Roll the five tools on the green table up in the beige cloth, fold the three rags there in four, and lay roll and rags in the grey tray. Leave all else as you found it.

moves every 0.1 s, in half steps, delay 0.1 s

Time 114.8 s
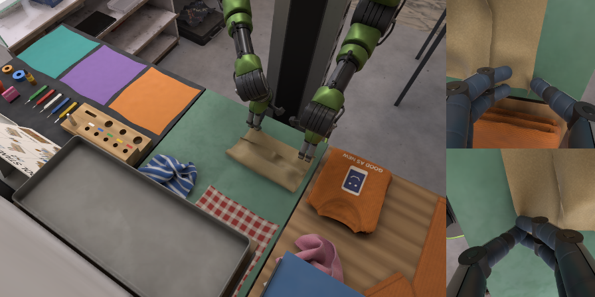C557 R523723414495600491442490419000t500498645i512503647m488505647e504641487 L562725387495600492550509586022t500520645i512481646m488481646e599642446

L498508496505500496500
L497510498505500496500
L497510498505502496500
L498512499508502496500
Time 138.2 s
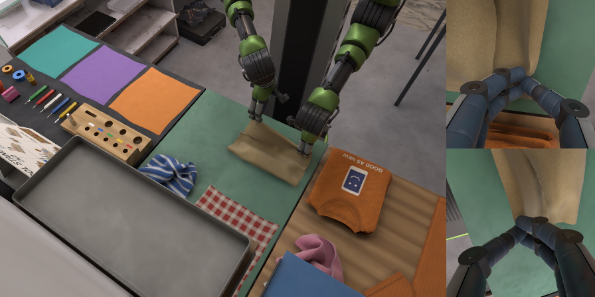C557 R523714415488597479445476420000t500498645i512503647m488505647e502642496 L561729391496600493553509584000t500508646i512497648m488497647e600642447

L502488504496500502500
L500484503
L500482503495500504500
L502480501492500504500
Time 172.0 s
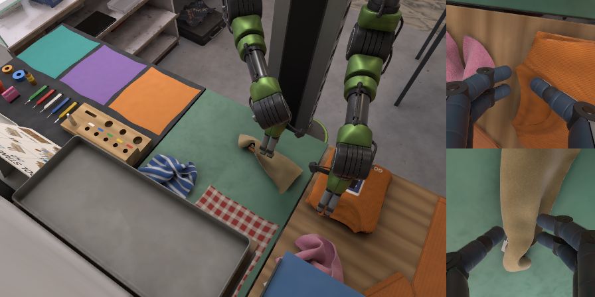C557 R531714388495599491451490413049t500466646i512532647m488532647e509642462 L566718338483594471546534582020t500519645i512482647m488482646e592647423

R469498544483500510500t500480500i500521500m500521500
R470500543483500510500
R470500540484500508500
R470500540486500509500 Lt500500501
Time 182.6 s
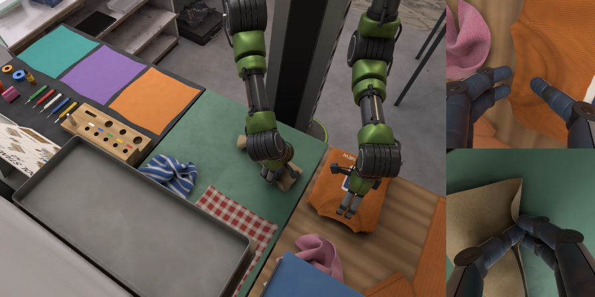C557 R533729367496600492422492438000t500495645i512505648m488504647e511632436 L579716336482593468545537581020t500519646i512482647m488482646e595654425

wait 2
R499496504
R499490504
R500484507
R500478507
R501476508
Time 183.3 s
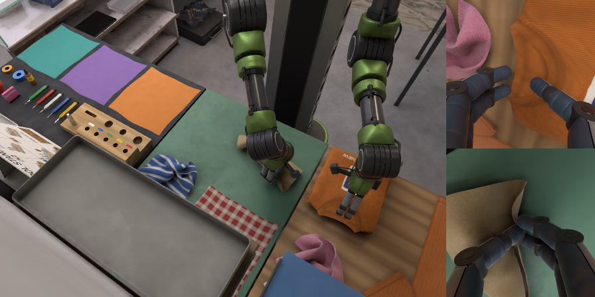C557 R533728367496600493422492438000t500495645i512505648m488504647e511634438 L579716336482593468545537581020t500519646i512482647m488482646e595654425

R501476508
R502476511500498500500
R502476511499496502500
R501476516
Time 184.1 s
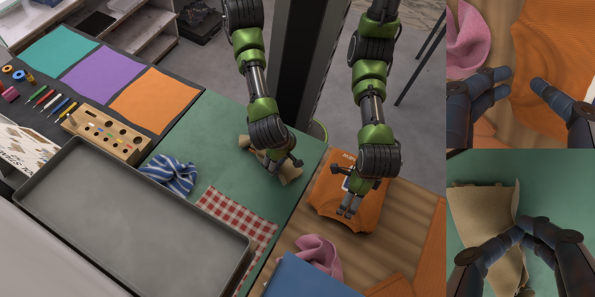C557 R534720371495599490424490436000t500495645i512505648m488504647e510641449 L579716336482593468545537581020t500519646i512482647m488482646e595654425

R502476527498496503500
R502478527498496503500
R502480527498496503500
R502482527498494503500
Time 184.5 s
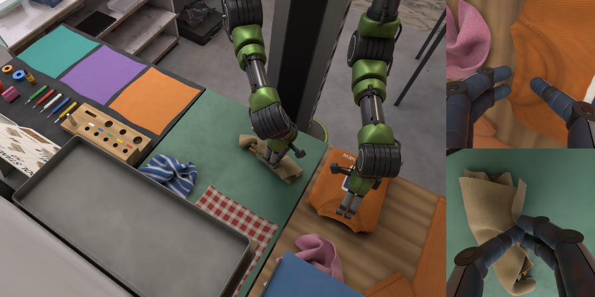C557 R534716375494599489426488434000t500495645i512505648m488504647e510645455 L579716336482593468545537581020t500519646i512482647m488482646e595654425

R505484526496494502500
R505486526495494504500
R505486526495494504500
R505488526495494504500
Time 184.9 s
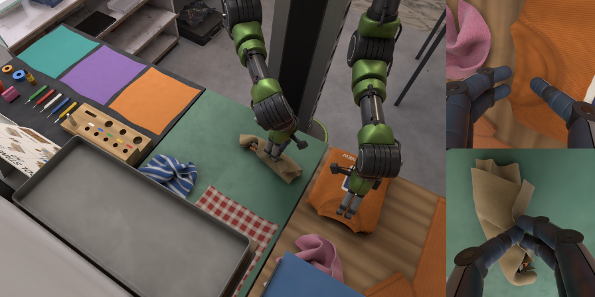C557 R535713379492599486429485432000t500495645i512505648m488504647e510648460 L579716336482593468545537581020t500519646i512482647m488482646e595654425

R505488529496494505500
R507490530496494505500
R507490528
R504494521
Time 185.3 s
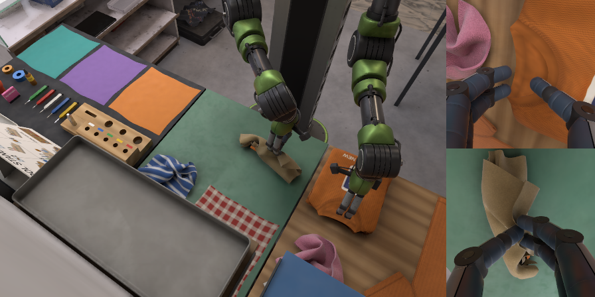C557 R536711383490598483432481429000t500495645i512505648m488504647e510650465 L579716336482593468545537581020t500519646i512482647m488482646e595654425

R502498511497498500500
hold
hold
R499498502500500500500
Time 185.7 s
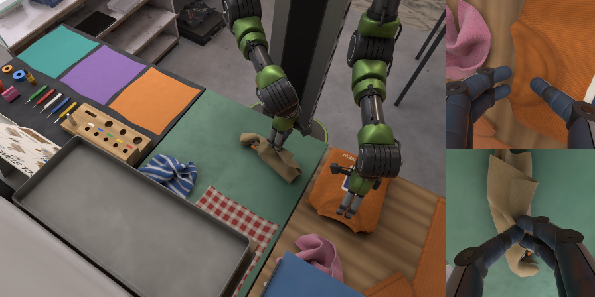C557 R537711385490598482432480429000t500495645i512505648m488504647e510650467 L579716336482593468545537581020t500519646i512482647m488482646e595654425

hold
hold
hold
hold
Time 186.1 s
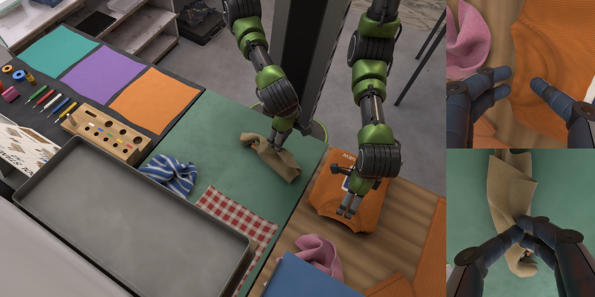C557 R537711385490598482432480429000t500495645i512505648m488504647e510650467 L579716336482593468545537581020t500519646i512482647m488482646e595654425

hold
hold
hold
hold
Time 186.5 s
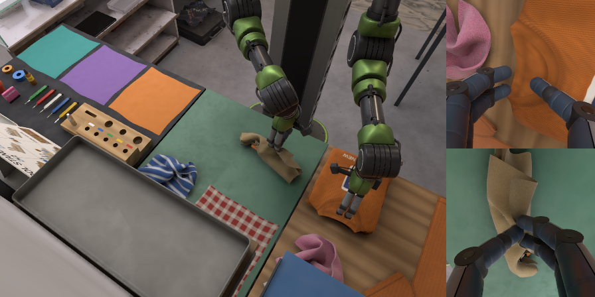C557 R537711385490598482432480429000t500495645i512505648m488504647e510650467 L579716336482593468545537581020t500519646i512482647m488482646e595654425

hold
hold
hold
hold
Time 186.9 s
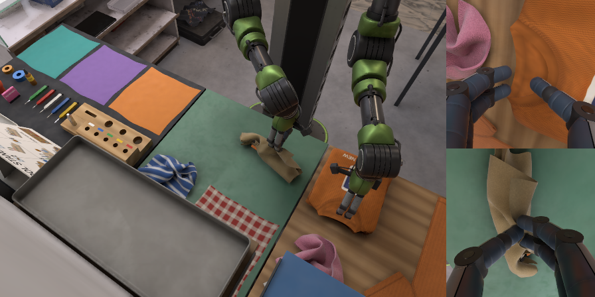C557 R537711385490598482432480429000t500495645i512505648m488504647e510650467 L579716336482593468545537581020t500519646i512482647m488482646e595654425

hold
hold
hold
hold
hold
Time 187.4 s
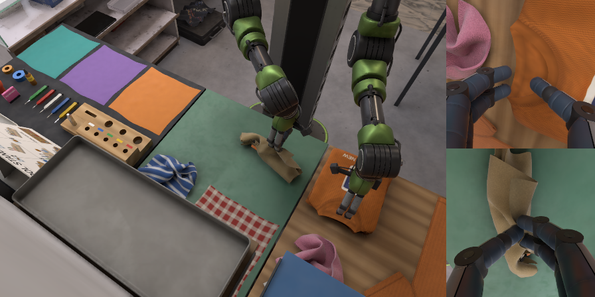C557 R537711385490598482432480429000t500495645i512505648m488504647e510650467 L579716336482593468545537581020t500519646i512482647m488482646e595654425

hold
hold
hold
hold
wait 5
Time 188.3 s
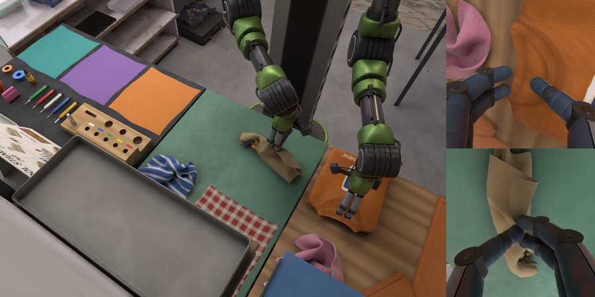C557 R537711385490598482432480429000t500495645i512505648m488504647e510650467 L579716336482593468545537581020t500519646i512482647m488482646e595654425

hold
hold
hold
hold
hold
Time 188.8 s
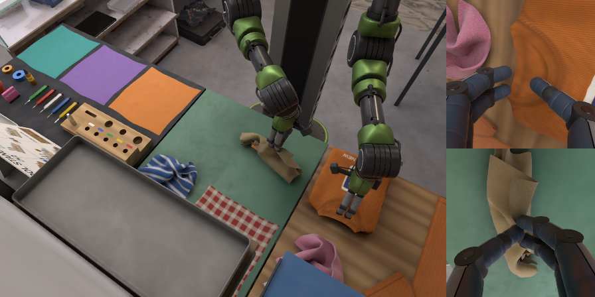C557 R537711385490598482432480429000t500495645i512505648m488504647e510650467 L579716336482593468545537581020t500519646i512482647m488482646e595654425

R501498506
R503500512
R506500522499498502500
R508500526
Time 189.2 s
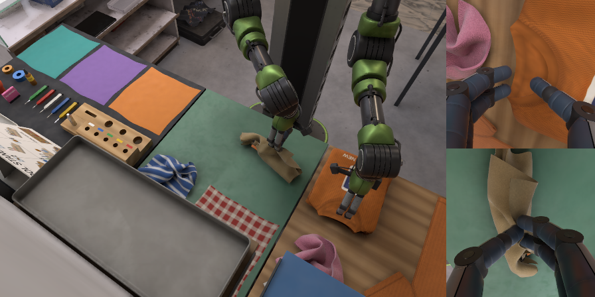C557 R537711386490598482432480429000t500495645i512505648m488504647e510650467 L579716336482593468545537581020t500519646i512482647m488482646e595654425

R508500529
R507502528499498502500
R507502528
R508502526496498502500
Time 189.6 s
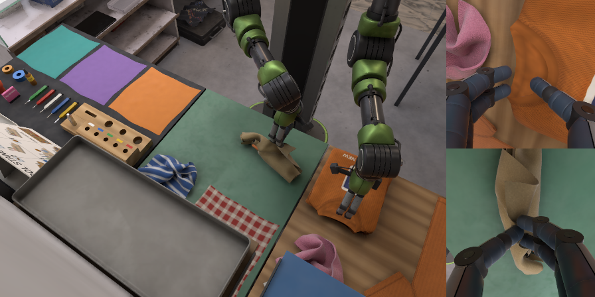C557 R538711390489598481434479428000t500495645i512505648m488504647e509652472 L579716336482593468545537581020t500519646i512482647m488482646e595654425

R509502527
R509504527497498500500
R509502524499498502500
R508504526499496502500
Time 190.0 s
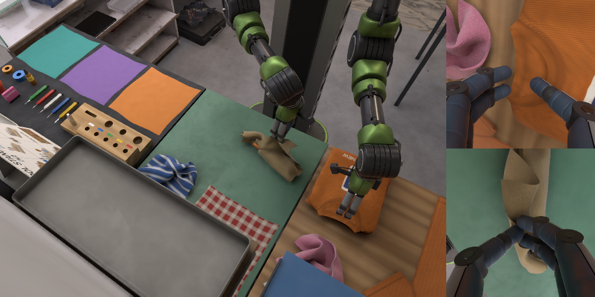C557 R540712395489597479434477428000t500495645i512505648m488504647e509653476 L579716336482593468545537581020t500519646i512482647m488482646e595654425

R507506523
R507508523499498502500
R507512523499498502500
R509514524498498503500
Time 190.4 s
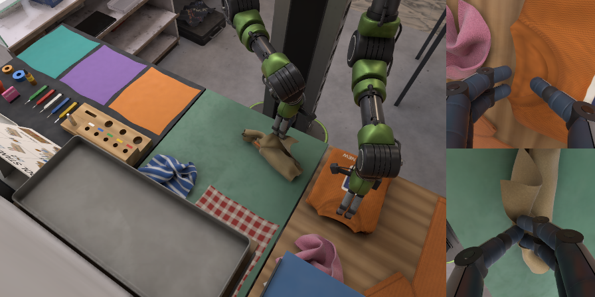C557 R541713398488597479436476427000t500495645i512505648m488504647e508654479 L579716336482593468545537581020t500519646i512482647m488482646e595654425

R509516524
R507518523497498500500
R507520523497498500500
R509522522497496500500
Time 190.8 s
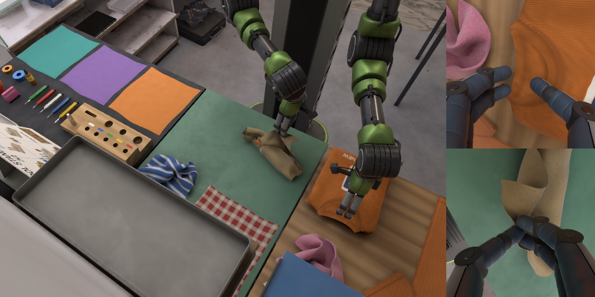C557 R543716402487597477437474427000t500495645i512505648m488504647e508654483 L579716336482593468545537581020t500519646i512482647m488482646e595654425

R508520519
R505514514499498502500
hold
hold
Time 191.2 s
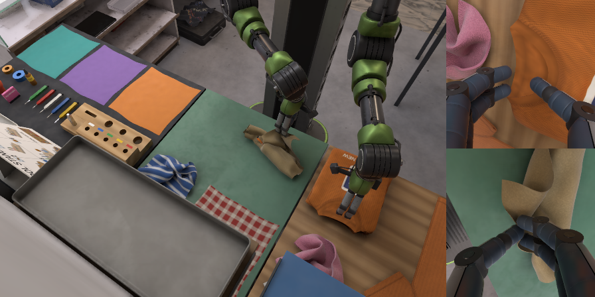C557 R544719405487596476438473426000t500495645i512505648m488504647e508655484 L579716336482593468545537581020t500519646i512482647m488482646e595654425

R500500503
hold
R499500504
R502506507
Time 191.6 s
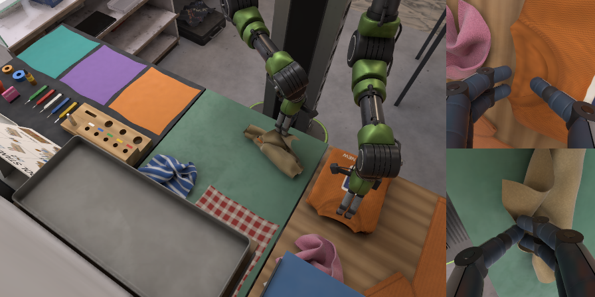C557 R544720405487596476439473426000t500495645i512505648m488504647e508655485 L579716336482593468545537581020t500519646i512482647m488482646e595654425

R506512512499498502500
R508516516
R510518517498496503500
R510518517
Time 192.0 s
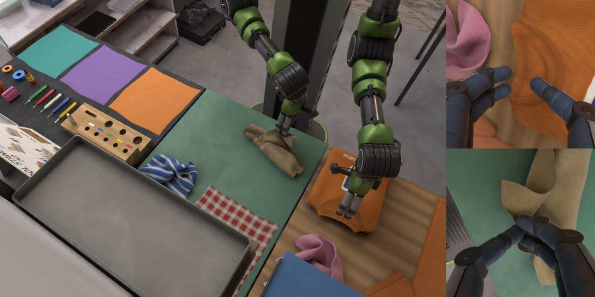C557 R545722406486596476439472425000t500495645i512505648m488504647e507655486 L579716336482593468545537581020t500519646i512482647m488482646e595654425

R510518517496498502500
R510518517497498500500
R508518516497498500500
R506512512499498502500
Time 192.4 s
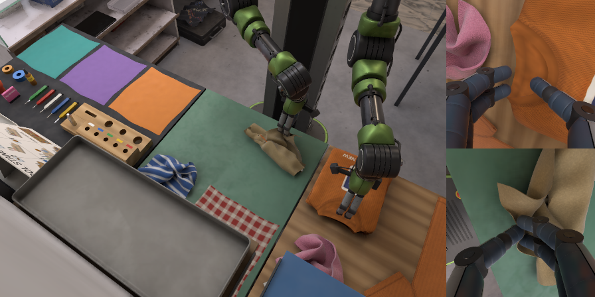C557 R547725409485595474441470425000t500495645i512505648m488504647e507655487 L579716336482593468545537581020t500519646i512482647m488482646e595654425

hold
hold
hold
hold
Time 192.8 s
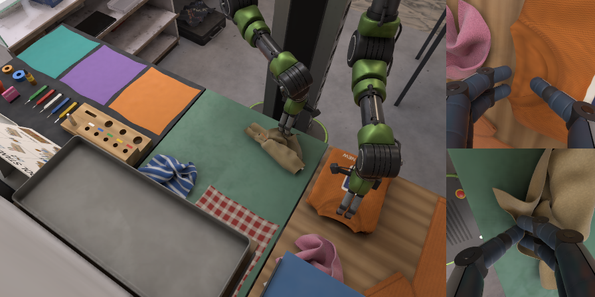C557 R548726410485595473442470425000t500495645i512504648m488504647e507655488 L579716336482593468545537581020t500519646i512482647m488482646e595654425

hold
R500500503i500488494
R501500506t500506496i500494496m500496497
R502500507t500493499i500506498m500507499
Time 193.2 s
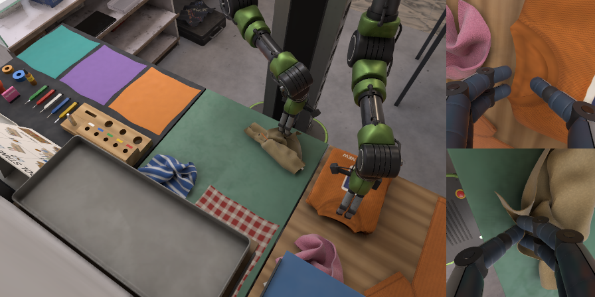C557 R548726410485595473442470425000t500495645i512504648m488504647e507655488 L579716336482593468545537581020t500519646i512482647m488482646e595654425

R501498508t500485500i500514499m500515500
R502498507t500483501i500516500m500515500
R502498507
R502500507t500495500i500506500m500505500
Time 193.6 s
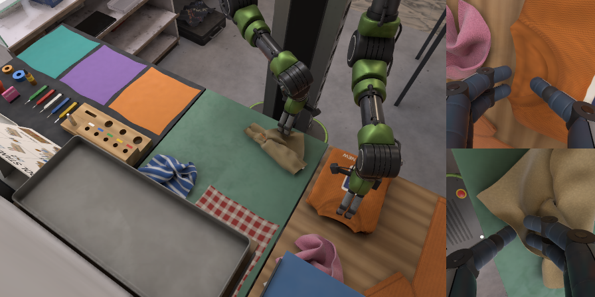C557 R548726411485595473442470425019t500481645i512517646m488517646e507655488 L579716336482593468545537581020t500519646i512482647m488482646e595654425

R502500507t500499500
hold
hold
hold
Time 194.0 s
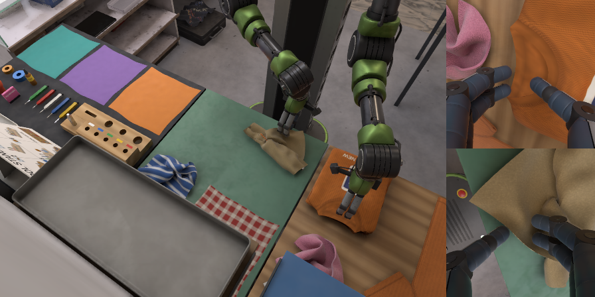C557 R549726411485595473442470425025t500479645i512520646m488520646e507655489 L579716336482593468545537581020t500519646i512482647m488482646e595654425

hold
hold
R501490506501498498500t500497500i500503500m500503500
R501480508t500489500i500511500m500512500
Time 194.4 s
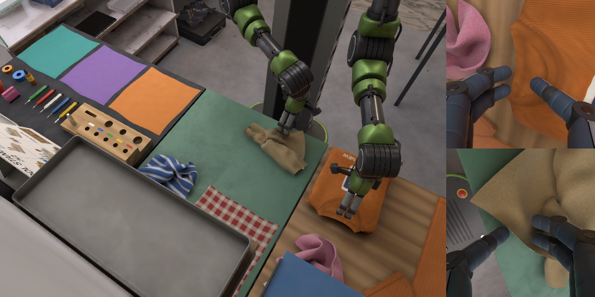C557 R549726412485595474442470425025t500478645i512521646m488521646e507655489 L579716336482593468545537581020t500519646i512482647m488482646e595654425

R500474510503496500500t500483500i500517500m500518500
R498472509503496500500m500515500
R497474508506496499500t500491500i500509500
R494474505
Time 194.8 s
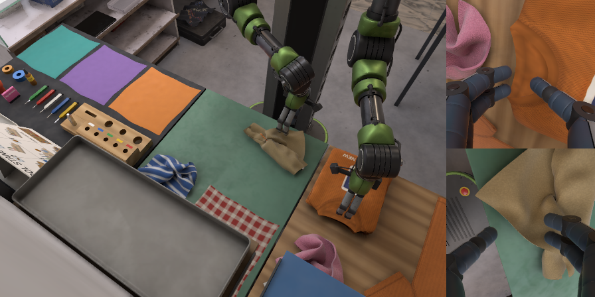C557 R549722413486596475443472423057t500462645i512536646m488537646e506655489 L579716336482593468545537581020t500519646i512482647m488482646e595654425

R489472502504496498500
R482470497
R473468489503496500500
R465468483
